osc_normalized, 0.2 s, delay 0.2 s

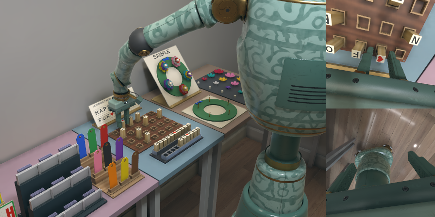R 379 -161 85, 0 0 -100, 0 -100 0, 110. L 230 624 36, 0 0 -100, -81 58 0, 32. Base. Camera -1210 314 924, 87 8 -49, 10 -99 1

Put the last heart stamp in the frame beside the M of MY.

[0.000, 0.000, 0.000, 0.000, 0.000, 0.000, -1.00, -0.005, 0.000, 0.015, 0.000, 0.000, 0.000, 1.00, 0.000, 0.000, 0.000]
